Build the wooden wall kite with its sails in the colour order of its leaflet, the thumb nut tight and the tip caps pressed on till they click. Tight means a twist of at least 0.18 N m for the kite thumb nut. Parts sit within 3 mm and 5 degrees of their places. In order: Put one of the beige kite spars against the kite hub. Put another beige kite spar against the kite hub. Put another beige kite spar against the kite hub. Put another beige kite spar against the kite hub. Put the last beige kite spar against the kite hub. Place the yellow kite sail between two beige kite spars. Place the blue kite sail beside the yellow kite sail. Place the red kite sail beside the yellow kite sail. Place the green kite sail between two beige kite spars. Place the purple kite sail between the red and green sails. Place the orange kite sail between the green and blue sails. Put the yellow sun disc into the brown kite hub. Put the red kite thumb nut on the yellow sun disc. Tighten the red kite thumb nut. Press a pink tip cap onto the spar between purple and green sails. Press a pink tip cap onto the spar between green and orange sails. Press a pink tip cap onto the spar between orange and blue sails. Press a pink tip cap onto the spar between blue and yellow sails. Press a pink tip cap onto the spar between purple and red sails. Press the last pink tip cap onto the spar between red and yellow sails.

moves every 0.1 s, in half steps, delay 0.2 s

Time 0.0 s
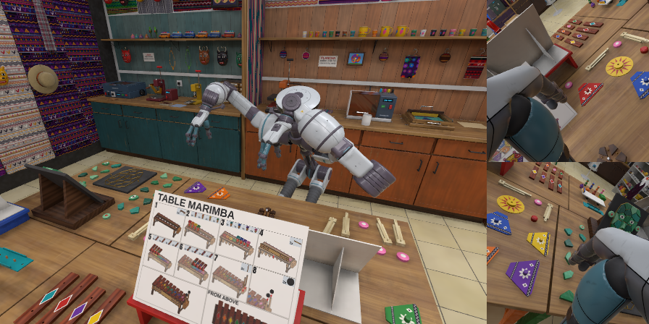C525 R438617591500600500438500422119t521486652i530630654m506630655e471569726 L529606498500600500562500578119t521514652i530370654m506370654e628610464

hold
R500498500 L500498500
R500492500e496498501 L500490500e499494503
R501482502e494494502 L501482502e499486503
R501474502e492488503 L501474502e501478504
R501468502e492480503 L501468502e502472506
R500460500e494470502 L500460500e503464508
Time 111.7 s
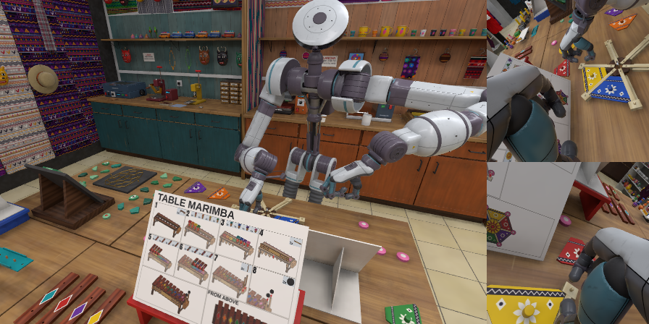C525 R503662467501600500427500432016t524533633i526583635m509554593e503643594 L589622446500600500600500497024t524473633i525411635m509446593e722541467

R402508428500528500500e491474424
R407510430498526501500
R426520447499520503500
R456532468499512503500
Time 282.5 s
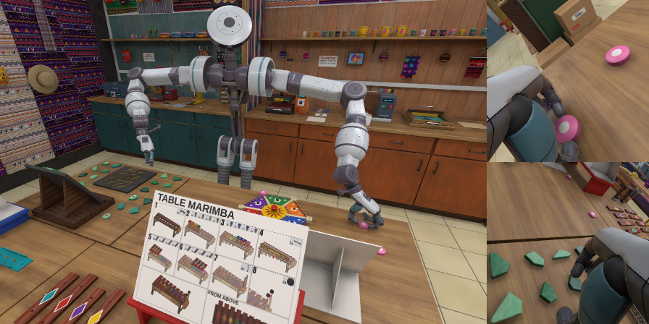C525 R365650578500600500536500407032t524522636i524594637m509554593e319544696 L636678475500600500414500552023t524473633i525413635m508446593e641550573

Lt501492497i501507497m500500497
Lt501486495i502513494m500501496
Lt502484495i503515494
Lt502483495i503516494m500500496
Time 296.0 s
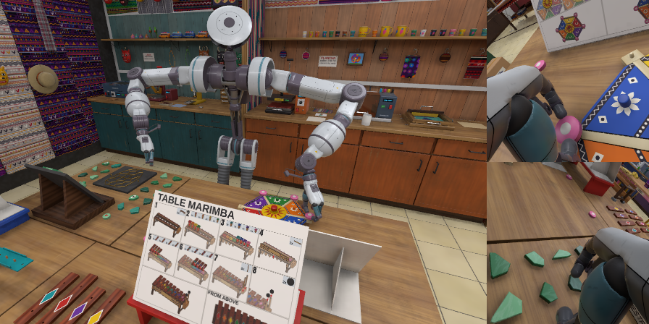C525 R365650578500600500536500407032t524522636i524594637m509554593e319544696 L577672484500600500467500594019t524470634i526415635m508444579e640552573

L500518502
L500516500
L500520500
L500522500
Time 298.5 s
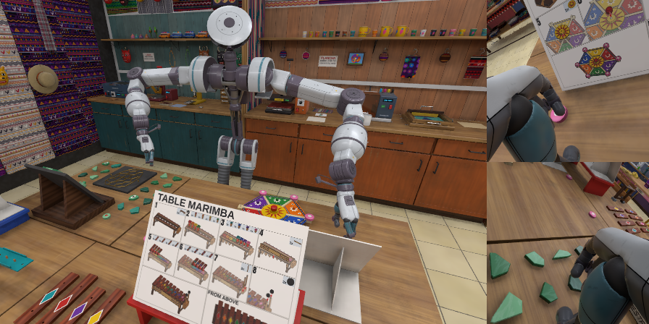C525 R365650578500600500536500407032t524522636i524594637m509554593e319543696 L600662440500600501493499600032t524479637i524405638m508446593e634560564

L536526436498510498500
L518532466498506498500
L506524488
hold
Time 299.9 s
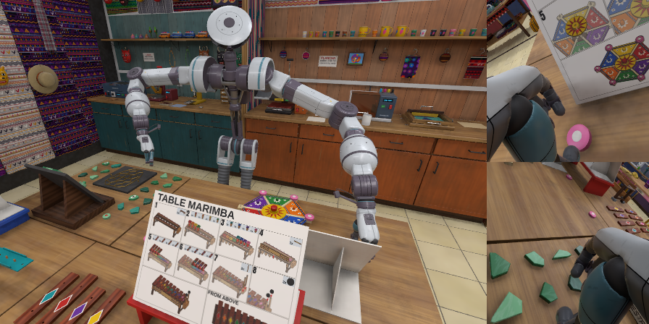C525 R365650578500600500536500407032t524522636i524594637m509554593e319543696 L608668425500600500502500600032t523479637i524405638m508446593e625572556

L498538502
L500540500
L500534500
L500522500
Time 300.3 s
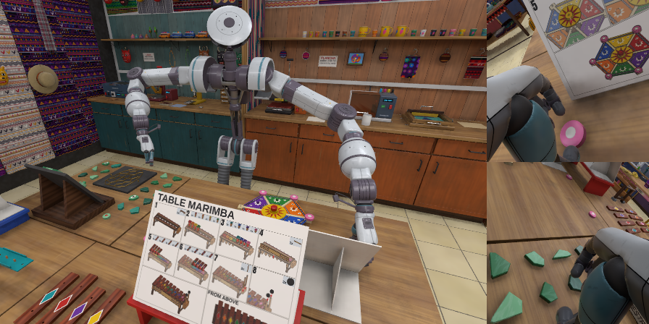C525 R365650578500600500536500407032t524522636i524594637m509554593e319543696 L608675425500600500502500600032t523479637i524405638m508446593e623576555

L500508500
hold
hold
Li500500501
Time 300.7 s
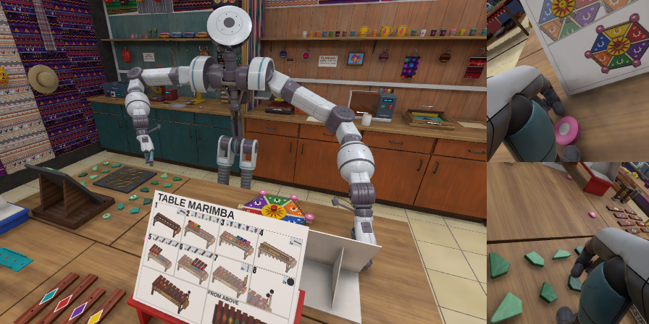C525 R365650578500600500536500407032t524522636i524594637m509554593e319544696 L607677425500600500501500600032t523479637i524405638m508446593e622577555

Lt501498497i501502498
L500504500t501495497i501505498
L500502500i501505498
L500498500t500496499i500504499
Li501504499
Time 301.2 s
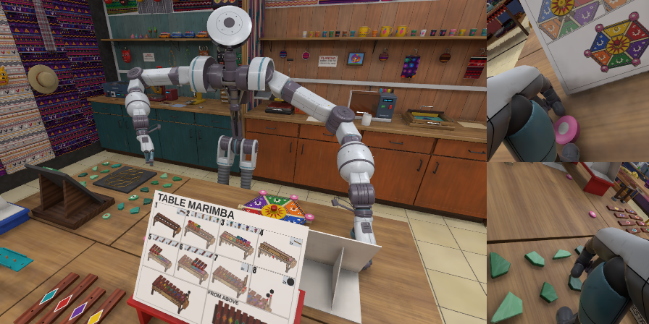C525 R365650578500600500536500407032t524522636i524594637m509554593e319544696 L607678425500600500501500600026t524475634i525410636m508446593e622577555

Li501505500
Lt500497500i501505500
Lt500499500i499500500
Lt501494498i501504498m500500498
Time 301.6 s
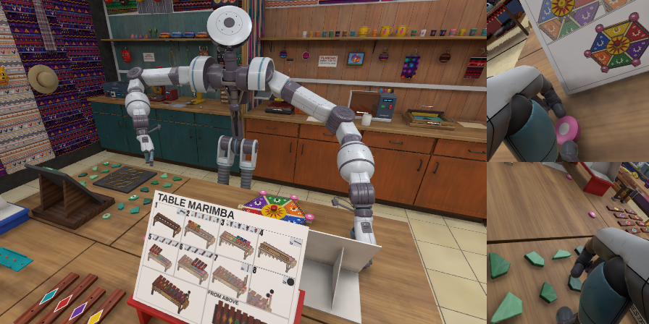C525 R365650578500600500536500407032t524522636i524594637m509554593e319543696 L607678425500600500502500600022t524473634i526414635m508446593e622577555

Lt501488496i502511495m500501496
Lt502484495i503516494
Lm500500496
Lt501483495i502516494m500500496
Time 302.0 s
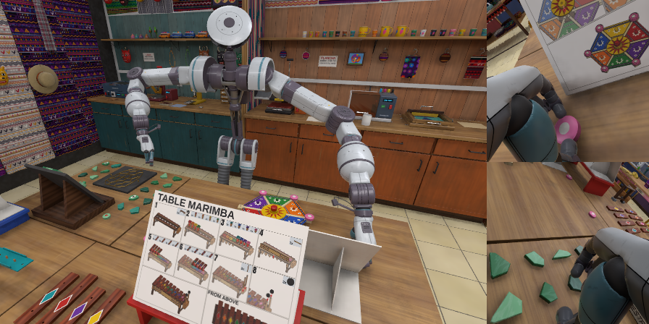C525 R365650578500600500536500407032t524522636i524594637m509554593e319543696 L607677425500600500502500600019t524471633i526415634m508446589e622577555

Lt501483494m500500496
L500496500m500500496
L498472500m500500496
L490442504500504500500
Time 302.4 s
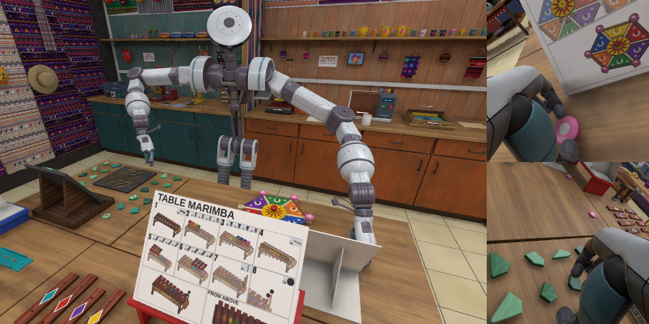C525 R365650578500600500536500407032t524522636i524594637m509554593e319544696 L607677425500600500502500600019t524470634i525415635m508446584e622577555

L458426518500514500500m500500497
L422434538500526500500e534448520
L394458550500534502500m500499498e526460518
L382482554502538502500e516478512
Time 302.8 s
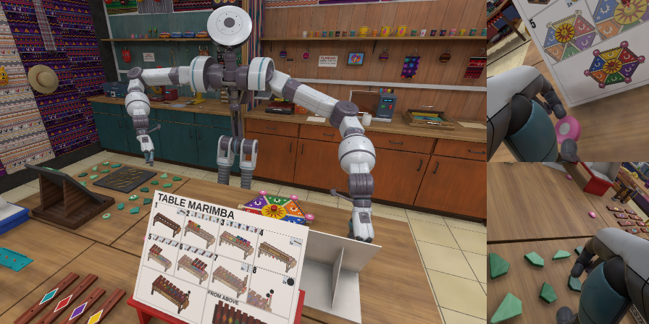C525 R365650578500600500536500407032t524522636i524594637m509554593e319543696 L599664429501600500511500599019t524470634i525415635m509446581e628568558

L376498554502540502500m500498499e506492506
L378506556502540502500
L378500554502540502500
L378506558504540502500
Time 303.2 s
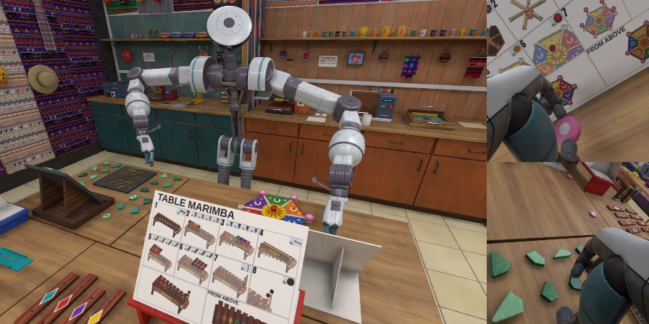C525 R365650578500600500536500407032t524522636i524594637m509554593e319543696 L574662440501600499538501593020t524470634i525415635m508444579e630565560

L380512554502538502500
L392520548502534502500
L428536534502524502500
L466540516502512502500
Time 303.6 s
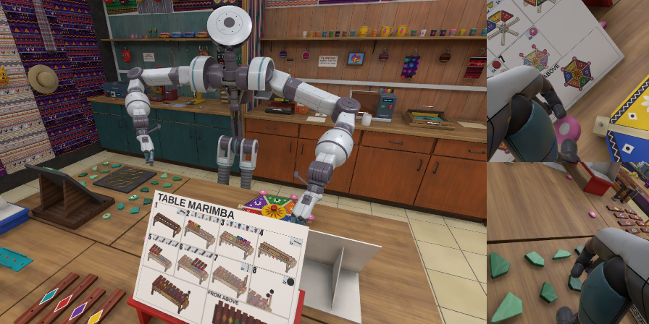C525 R365650578500600500536500407032t524522636i524594637m509554593e319544696 L550664451501600500561500579020t524470634i525415635m508444579e628569559

L490530506
hold
L500500500
hold
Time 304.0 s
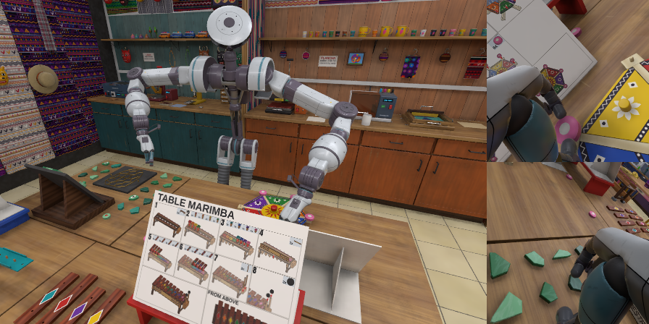C525 R365650578500600500536500407032t524522636i524594637m509554593e319544696 L546669454500600500565500576020t524470634i525415635m508444579e626573558

L498500500
hold
hold
L500498500
hold
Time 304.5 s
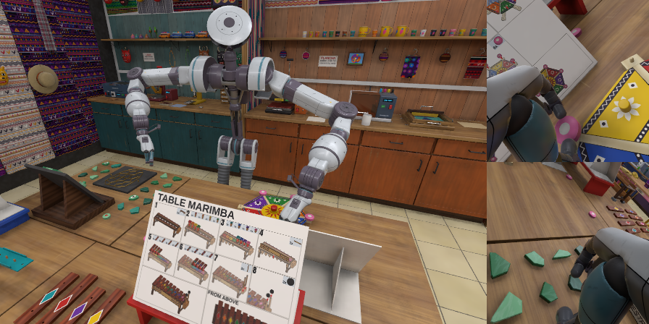C525 R365650578500600500536500407032t524522636i524594637m509554593e319544696 L546669454500600500565500576020t524470634i525415635m508444579e626573558

hold
hold
L502506500
L504512500
L502512502
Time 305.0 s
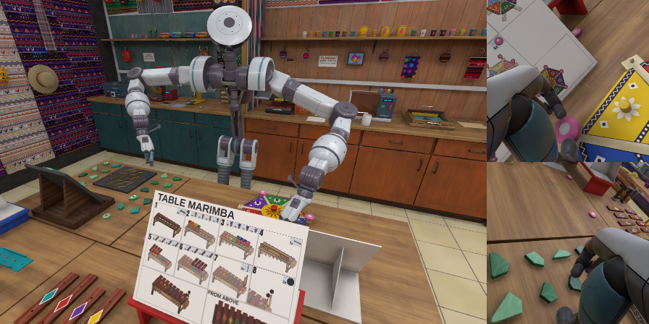C525 R365650578500600500536500407032t524522636i524594637m509554593e319544696 L546669454500600500565500576020t524470634i525415635m508444579e626573558

L500508500
L500508500
L500510500
hold
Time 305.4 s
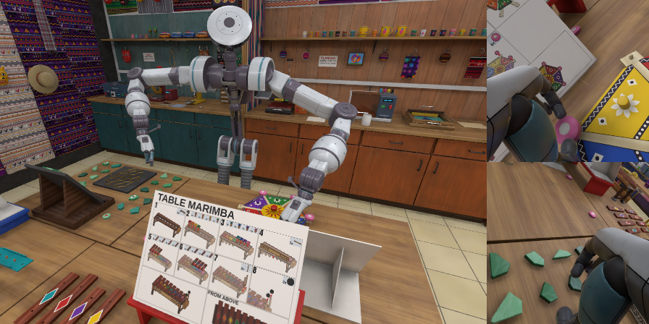C525 R365650578500600500536500407032t524522636i524594637m509554593e319544696 L546672454500600500565500576020t524470634i525415635m508444579e625574558

hold
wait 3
L502500500
hold
hold
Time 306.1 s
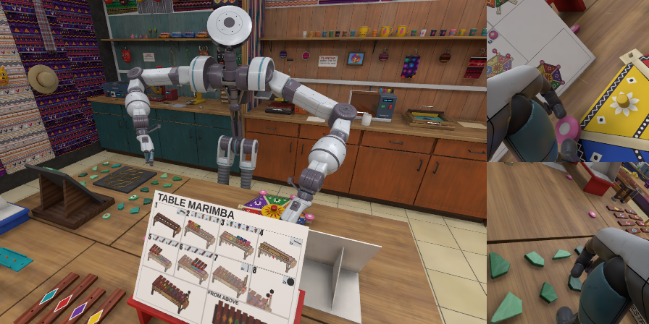C525 R365650578500600500536500407032t524522636i524594637m509554593e319544696 L546672454500600500565500576020t524470634i525415635m508444579e625574558

hold
L500506500
L500512502
L500516502
L500518502
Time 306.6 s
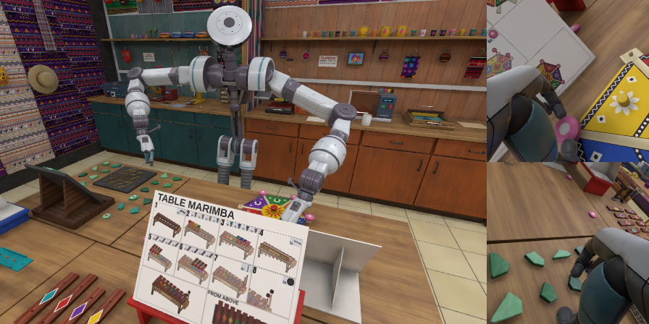C525 R365650578500600500536500407032t524522636i524594637m509554593e319544696 L546673454500600500565500576020t524470634i525415635m508444579e625575558

L500522502
L500526502
hold
hold
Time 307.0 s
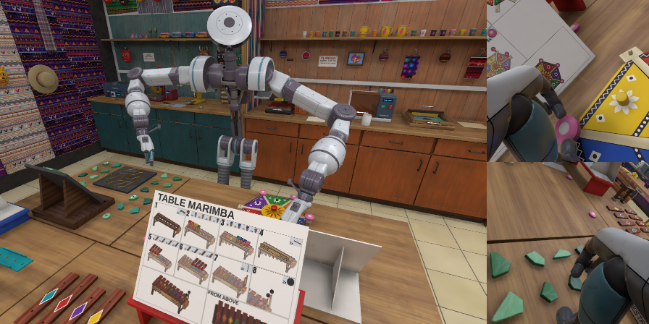C525 R365650579500600500536500407032t524522636i524594637m509554593e319544696 L546674454500600500565500576020t524470633i525415635m508444579e625575558

hold
L500512500t501488497i502513496
L500504500t501496499i501505499
L500502500t500501500i500500501
Li500499500
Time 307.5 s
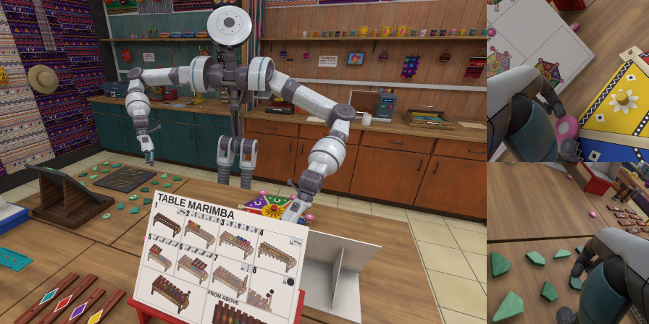C525 R365650579500600500536500407032t524522636i524594637m509554593e319544696 L546674454500600500565500576020t524470633i525414635m508444579e625575558

L500500502t500501500
L500494502t500501500i500499500e502490498
L494470502t500504500i500497499e508480498
L482448502t499507504i498493503m500501504e510476500
